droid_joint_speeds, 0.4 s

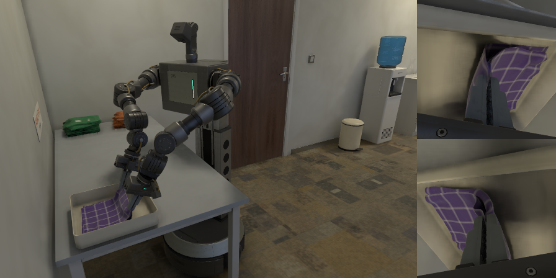R joints 85 -18 -110 55 -64 -22 98, 628 99 854, 50 0 -87, -79 41 -45, 3. L joints 92 32 -125 70 -28 15 -156, 699 257 854, 32 -38 -86, 83 -31 45, 3. Torso joints 733. Base. Camera 1192 1047 1454, -72 -60 -36, -63 78 -2

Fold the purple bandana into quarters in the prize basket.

[-0.07, -0.01, 0.02, -0.03, 0.02, 0.05, -0.03, 0.95, -0.02, -0.02, -0.05, 0.01, -0.06, -0.02, 0.01, 0.95, 0.000, 0.000, 0.000, 0.000]
